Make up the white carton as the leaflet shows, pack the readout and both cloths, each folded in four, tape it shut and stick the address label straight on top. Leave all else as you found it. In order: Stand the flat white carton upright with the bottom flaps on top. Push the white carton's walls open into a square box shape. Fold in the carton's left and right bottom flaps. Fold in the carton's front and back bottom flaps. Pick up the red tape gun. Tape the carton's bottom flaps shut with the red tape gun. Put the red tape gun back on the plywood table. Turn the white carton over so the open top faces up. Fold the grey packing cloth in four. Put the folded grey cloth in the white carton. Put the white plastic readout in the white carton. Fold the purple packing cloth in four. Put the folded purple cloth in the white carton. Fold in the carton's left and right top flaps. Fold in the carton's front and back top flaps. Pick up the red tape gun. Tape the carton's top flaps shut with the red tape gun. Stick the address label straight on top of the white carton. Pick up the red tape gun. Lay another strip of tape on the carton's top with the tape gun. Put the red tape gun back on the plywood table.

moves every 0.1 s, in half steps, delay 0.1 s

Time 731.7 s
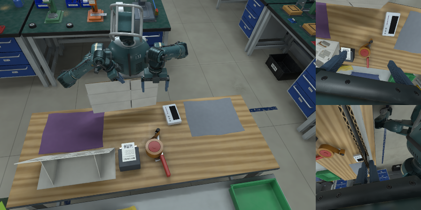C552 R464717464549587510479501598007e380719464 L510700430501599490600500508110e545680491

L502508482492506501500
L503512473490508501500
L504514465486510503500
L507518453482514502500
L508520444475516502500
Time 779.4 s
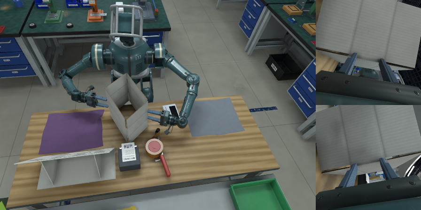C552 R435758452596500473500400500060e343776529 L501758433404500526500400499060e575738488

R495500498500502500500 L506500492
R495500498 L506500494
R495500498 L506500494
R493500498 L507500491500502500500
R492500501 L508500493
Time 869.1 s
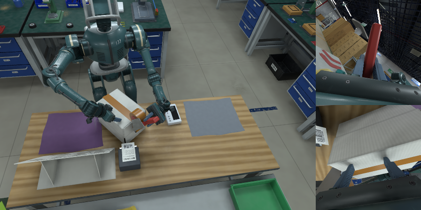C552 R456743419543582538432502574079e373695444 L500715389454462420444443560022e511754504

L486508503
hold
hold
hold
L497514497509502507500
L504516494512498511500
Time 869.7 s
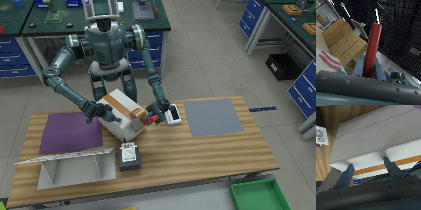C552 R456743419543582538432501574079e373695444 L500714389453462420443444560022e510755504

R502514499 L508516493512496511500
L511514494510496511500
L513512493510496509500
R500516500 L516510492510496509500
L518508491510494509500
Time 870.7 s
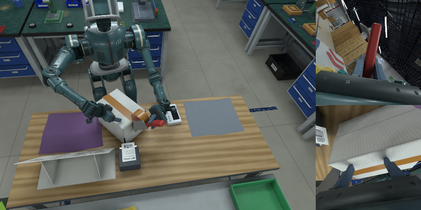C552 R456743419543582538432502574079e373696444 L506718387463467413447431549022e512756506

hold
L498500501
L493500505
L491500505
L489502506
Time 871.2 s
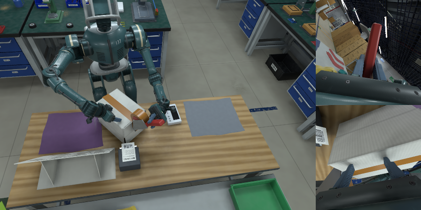C552 R456743419543582538432502574079e373696444 L505718388464466413446432549022e513756507

L489504506
R502518499 L489506504
L490504501
hold
hold
L496508495507502508500
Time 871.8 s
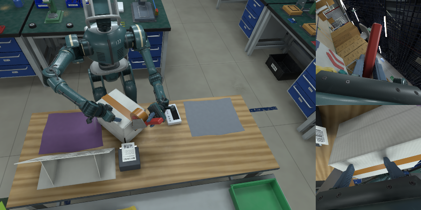C552 R456743419543582538432501573079e373696444 L504718389463466413445433550022e513758508

L501508491508502510500
L504508488508502510500
L508506487
L510504486507500508500
R500514500 L512502485
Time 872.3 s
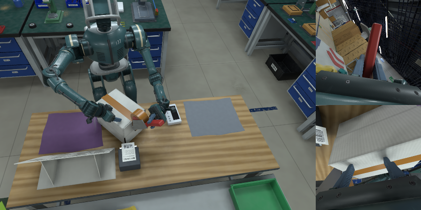C552 R456743419543582538432502573079e373696444 L505719388463467413447430548022e513756507

R499504496 L512504487
R495490493 L511502490
R492476490 L509498490
R493468492500498500500 L507496491
R497480491494488502500
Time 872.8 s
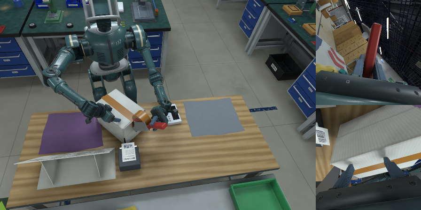C552 R455741417542582539432500574080e374695444 L508720385464468412448428547022e513754505

R502498487488476502500
R504504486486470503500
R503504484484470503500
R503502484484470502500
R503502484485470501500
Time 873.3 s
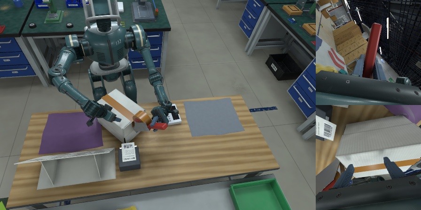C552 R455739414532587538418506558080e382694445 L509720384464468412448428547022e513753505

R503502484486470503500
R503502484484470503500
R503502484484470503500
R502502482486470503500
R502502482486470503500
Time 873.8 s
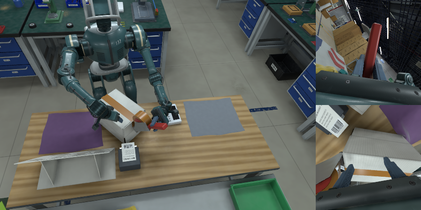C552 R456740409520593532405510530080e393694446 L509720384464468412448428547022e513753505

R503502484484470502500
R503502484484470502500
R502500482486470503500
R504502482486472503500
R505502483484472503500
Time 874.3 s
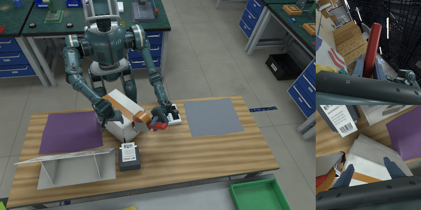C552 R456740404510597523400510500080e403695449 L509720384464468412448428547022e513753505

R505502483484470502500
R504500482485470501500
R504502482486470503500
R504502482484470503500
R506502481484470502500e508488504
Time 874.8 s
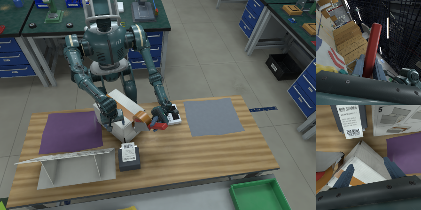C552 R458741399503599510404505471080e408695451 L509720384464468412448428547022e513753505

R504500482485472501500e505488502
R503498490492484501500e502496499
R501500497
R500500500500500500500
R500500500 L500500500
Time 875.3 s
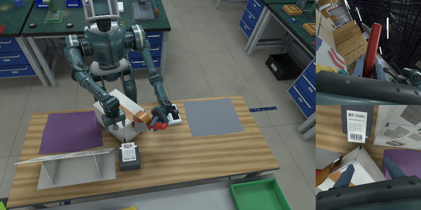C552 R459741396500600500412500453080e409693452 L509720384464468412448428547022e513753505

hold
hold
hold
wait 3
L512480492501500504500
L524464483
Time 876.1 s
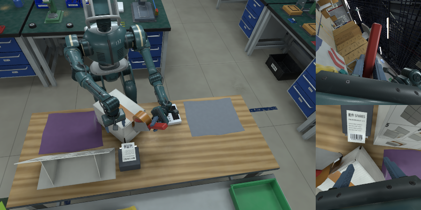C552 R459741396500600500412500453080e409694452 L509720384464469412448428547022e513753505

L527456480503500503500
L526462483
L515476488503500503500
L503492497
hold
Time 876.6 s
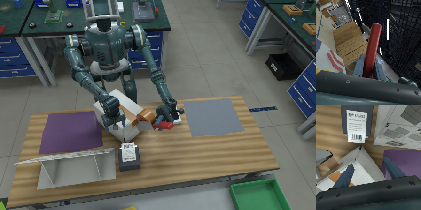C552 R459741396500600500412500453080e409694452 L515711380465469412450427546022e516744500

L500498500
R498500501500500500530
R492500501 L498498501501500504500
R487498500 L496498501505500507500
R485498501 L494498502507500508500
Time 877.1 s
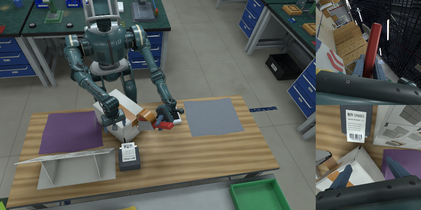C552 R458741396500600500412500453096e408693452 L515711380465469411451426545022e516744500

R484500503 L496496501507500508500
R484500503 L496498501506500506500
R486500503 L496498501506500506500
R492506501
R498512501
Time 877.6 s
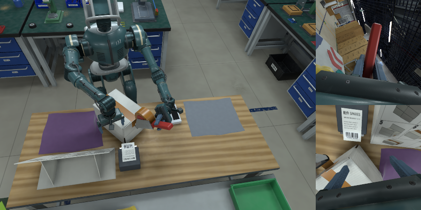C552 R454741396500600500412500453110e401691449 L513711381467472410455421541022e518745502

R501516502
R500516500
R498516501
R498514501
R498512501
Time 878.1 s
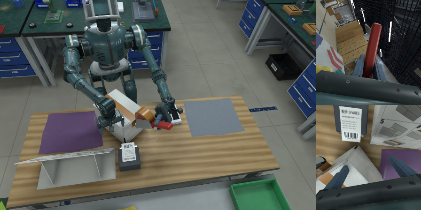C552 R454745396501600500412501453110e400693448 L513711381467472410454421541022e518745502

hold
hold
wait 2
L501500497
hold
hold
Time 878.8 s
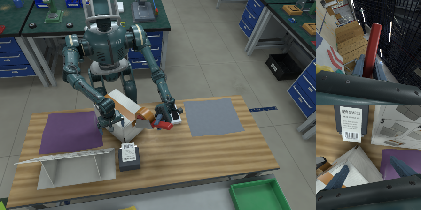C552 R454745396502600500412502453110e399693448 L514711381467472410454421541022e518745502

hold
L494500502
L488500508
L486500514
L486498514
L485498512
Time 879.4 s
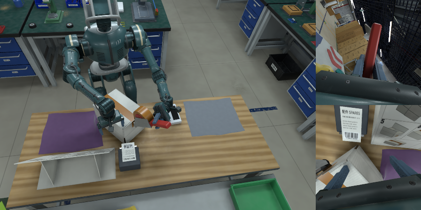C552 R454745396502600500412502453110e399693448 L511711383467472410454421541022e519747503

L485500512
L492500507
hold
hold
hold
L500504494
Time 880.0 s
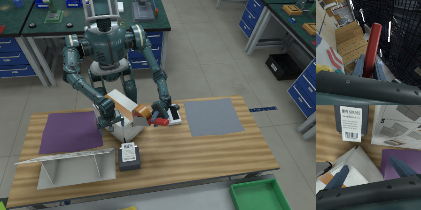C552 R454745396502600500412502453110e399693448 L509710385467471410453422542022e520749506

L506504487
L512502485
L513500489501500502500
L498502501494500496500
L485506512490500489500
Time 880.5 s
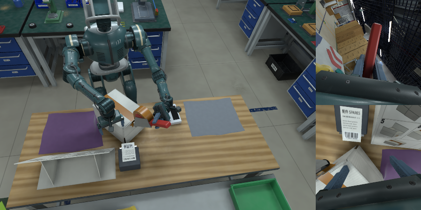C552 R454745396502600500412502453110e399693448 L511711383466471410454422542022e519748504

L480506516486500486500
L479504518486500484500
L475494519486500486500
L474486522487500488500
L474482522487500488500
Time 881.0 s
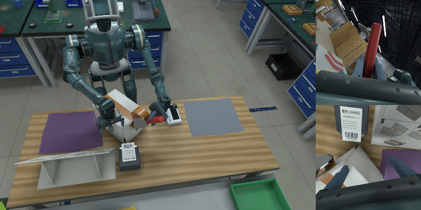C552 R454745396502600500412502453110e399693448 L505711388462465415443437552022e515753506

L476482521486500486500
L474482522486500486500
L476484521487500488500
L486490514
L495494504
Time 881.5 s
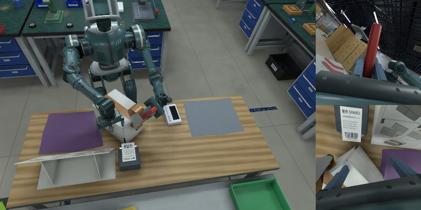C552 R454745396502600500412502453110e399693448 L498707395457460419435452559022e513757508

L499500498
L501500497500500500500
hold
hold
L488496508496500495500
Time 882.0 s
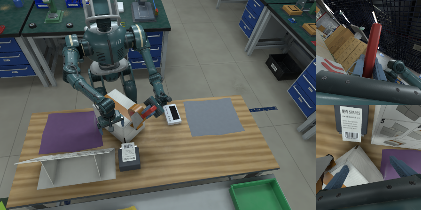C552 R454745396502600500412502453110e399693448 L498707395456460420435453559022e513757508

L477494519490500489500
L474494522489500487500
L476492521487500488500
L474492522487500488500
L472492523487500488500
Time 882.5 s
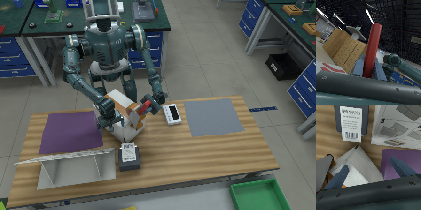C552 R454745396502600500412502453110e399693448 L492705400452457424430467563022e512760510

L472494523490502489500e487512507
L473498520492502490500
L481502513497502497500
hold
hold
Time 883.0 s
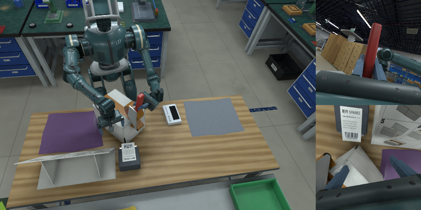C552 R454745396502600500412502453109e399693448 L487703405447454429426484566022e509762511

hold
L508510487512502511500
L519512476519500517500
L527512474519500519500
L527508474517500519500
L531506472515498518500
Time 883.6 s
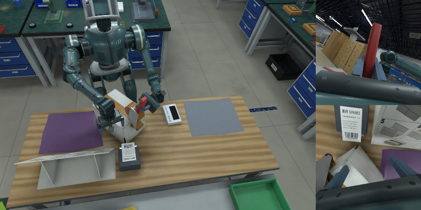C552 R454745396502600500412502453110e399693448 L490704402450456425428472564022e510761510

L531504474514498516500
L524506479513498512500
L517510483510498511500
L512510487508500512500
L513508489508500512500
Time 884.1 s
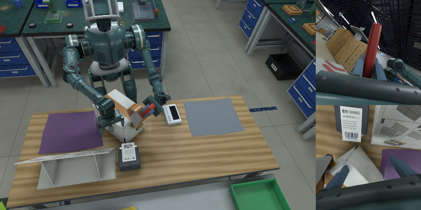C552 R454745396502600500412502453110e399693448 L497707396457459419432456559022e512759509

L515508488510498509500
L514508486510498509500
L514508486510500511500
L514510486510500511500
L517510488508498512500
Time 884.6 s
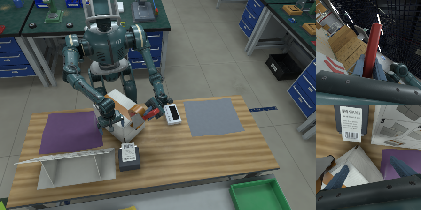C552 R454745396502600500412502453110e399693448 L501709393461462416437445554022e514757509

L513508489508498510500
L507504491506500506500
L502502495503500503500
hold
hold
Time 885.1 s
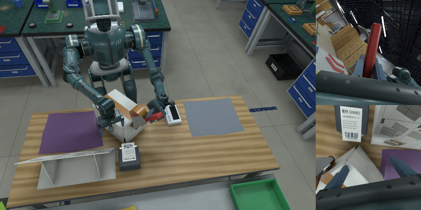C552 R454745396502600500412502453110e399693448 L504711391464464414440438551022e515756508

L497498503
L493498505
L493500505
L491500505
L491502505
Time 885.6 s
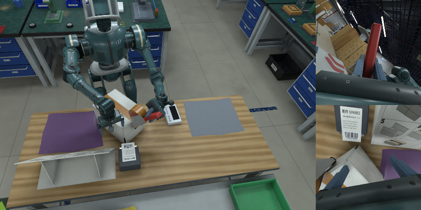C552 R454745396502600500412502453110e399693448 L502710392464464414439439551022e515757509

L491504505
R500510500
L494504500
hold
hold
L508504487507504508500
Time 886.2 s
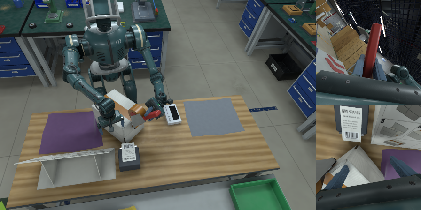C552 R454745396502600500412502453109e399693448 L501710393464463414438440551022e515758510

L522504473510504511500
L533500467510502511500
L534500469508500510500
L532500470507500508500
L528500471507502508500
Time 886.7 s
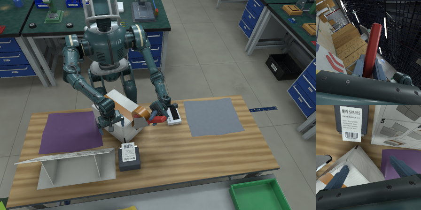C552 R454745396502600500412502453109e399693448 L508711386465466413444433549022e515753506

L519498481
hold
hold
hold
R494492496 L517484494504500505500
R490474489 L530466489507502508500
